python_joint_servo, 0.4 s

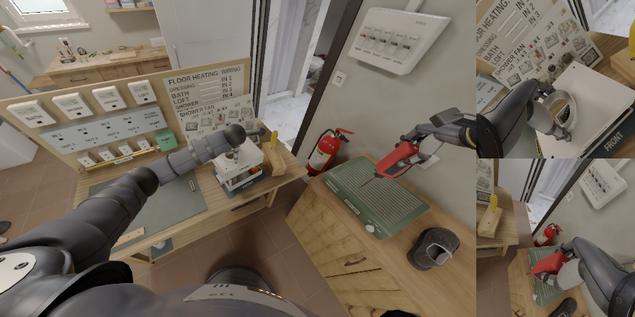R joints 84 88 -70 121 72 -75 43, 469 -400 389, 0 0 -100, 99 -15 0, 35, tips 27 22 124, 20 73 126, 3 71 125, -13 63 121, -28 67 109. L joints 52 20 -61 90 17 -95 77, 607 103 181, 1 0 -100, -91 -42 -1, 93, tips 14 8 124, 21 -99 125, 4 -101 125, -12 -96 122, -27 -96 107. Torso joints 811. Base. Head 8 50. Camera 127 10 718, 64 9 -77, 14 -99 0
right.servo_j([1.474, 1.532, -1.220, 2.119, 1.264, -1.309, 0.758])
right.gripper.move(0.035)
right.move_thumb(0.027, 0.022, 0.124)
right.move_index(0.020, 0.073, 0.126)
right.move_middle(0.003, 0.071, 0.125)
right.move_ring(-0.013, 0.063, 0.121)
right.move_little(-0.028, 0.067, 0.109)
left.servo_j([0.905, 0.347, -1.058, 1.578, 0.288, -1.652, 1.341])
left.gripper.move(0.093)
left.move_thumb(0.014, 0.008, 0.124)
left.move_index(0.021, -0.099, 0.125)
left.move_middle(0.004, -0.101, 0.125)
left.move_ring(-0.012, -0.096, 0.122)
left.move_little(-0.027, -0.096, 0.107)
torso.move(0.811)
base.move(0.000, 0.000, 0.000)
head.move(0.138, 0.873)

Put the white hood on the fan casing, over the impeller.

right.servo_j([1.476, 1.533, -1.218, 2.121, 1.266, -1.311, 0.758])
right.gripper.move(0.020)
right.move_thumb(0.025, 0.038, 0.121)
right.move_index(0.020, 0.061, 0.124)
right.move_middle(0.003, 0.068, 0.124)
right.move_ring(-0.012, 0.062, 0.120)
left.servo_j([0.891, 0.321, -1.070, 1.570, 0.263, -1.654, 1.363])
left.gripper.move(0.078)
left.move_thumb(0.015, -0.030, 0.126)
left.move_index(0.019, -0.071, 0.126)
left.move_middle(0.005, -0.097, 0.126)
left.move_ring(-0.011, -0.090, 0.123)
left.move_little(-0.028, -0.098, 0.105)
